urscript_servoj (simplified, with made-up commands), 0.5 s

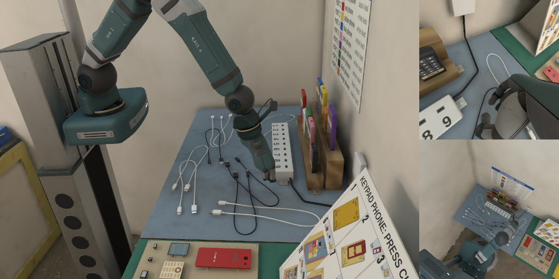R joints 19 39 111 16 60, 550 -132 68, 8 52 -85, 28 -83 -49, 10, tips 18 29 106, 17 65 108, 6 44 74. Torso joints 682. Base. Camera 521 -946 606, -13 88 -46, 99 9 -11
servoj([0.3360, 0.6825, 1.9355, 0.2776, 1.0431])
rq_move(228)
set_thumb([0.018, 0.029, 0.106])
set_index([0.017, 0.065, 0.108])
set_middle([0.006, 0.044, 0.074])
set_torso([0.682])
set_base([0.000, 0.000, 0.0000])

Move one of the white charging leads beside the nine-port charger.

servoj([0.0338, 0.6334, 2.0209, 0.1248, 0.6965])
rq_move(227)
set_thumb([0.017, 0.030, 0.106])
set_base([0.000, 0.000, -0.0005])
